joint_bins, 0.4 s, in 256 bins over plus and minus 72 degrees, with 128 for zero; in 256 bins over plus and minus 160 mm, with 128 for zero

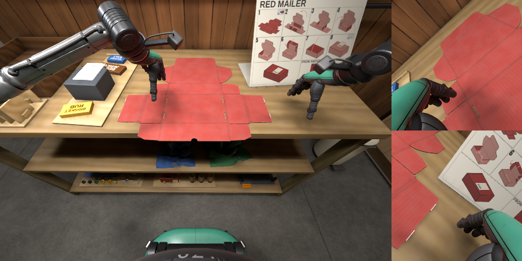R joints 48 75 -38 112 66 -68 29, 511 -338 935, -7 0 -100, 100 6 -7, 96, tips 15 -12 123, 21 106 124, 4 106 125, -13 107 122, -28 104 102. L joints 81 43 -68 104 54 -83 52, 560 121 964, -7 1 -100, -99 7 7, 96, tips 15 12 123, 21 -106 124, 4 -106 125, -12 -107 122, -28 -104 102. Torso joints 236. Base. Head 0 45. Camera 138 -1 1279, 61 0 -80, 0 -100 0

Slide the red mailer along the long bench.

150 83 115 98 110 111 123 255 128 128 128 128 128 128 128 128 128 128 128 128 128 128 128 121 139 131 107 140 146 95 255 128 128 128 128 128 128 128 128 128 128 128 128 128 128 128 128 128 128 128 128 128
